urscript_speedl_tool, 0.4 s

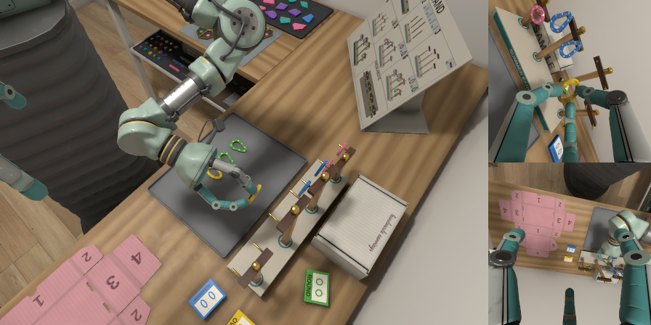R -290 254 167, 0 100 0, 87 0 50, 142, tips 0 -82 147, 71 41 147, -71 41 147. L -13 527 248, 85 36 -38, 35 -93 -10, 25, tips 0 21 145, 18 -10 146, -18 -9 146. Base. Camera 690, -3 86 52, 100 3 0

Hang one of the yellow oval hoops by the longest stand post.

speedl(in_tool([0.000, 0.000, 0.000, 0.00, 0.00, 0.00]), a=5) # right
rq_move(0) # right
set_thumb([0.000, 0.000, 0.000]) # right
set_index([0.000, 0.000, 0.000]) # right
set_middle([0.000, 0.000, 0.000]) # right
speedl(in_tool([-0.038, 0.054, 0.005, -0.32, -0.25, 0.59]), a=5) # left
rq_move(235) # left
set_thumb([0.000, 0.000, 0.000]) # left
set_index([0.000, 0.000, 0.000]) # left
set_middle([0.000, 0.000, 0.000]) # left
set_base([0.000, 0.000, 0.000])
